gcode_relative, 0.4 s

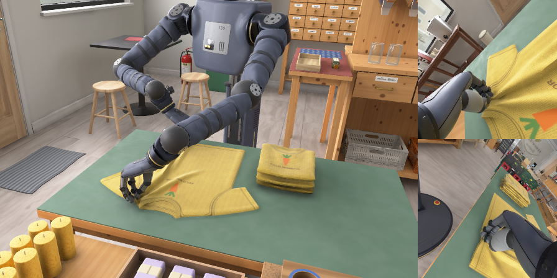R 348 42 16, -1 3 -100, -37 93 3, 0, tips 15 47 122, 24 51 125, 4 54 125, -13 48 121, -28 50 109. L 704 183 17, 12 0 -99, -37 93 -4, 0, tips 12 -47 121, 22 -54 125, 3 -57 126, -13 -50 122, -28 -52 109. Base. Camera 1229 832 583, -72 -55 -43, -62 78 3

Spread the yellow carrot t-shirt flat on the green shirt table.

T1 G91 G1 X1.5 Y-4.5 Z20.8 A0.8 B0.4 C0.0 S0.0
T2 G91 G1 X1.9 Y-5.7 Z20.4 A0.3 B-1.3 C0.0 S0.0
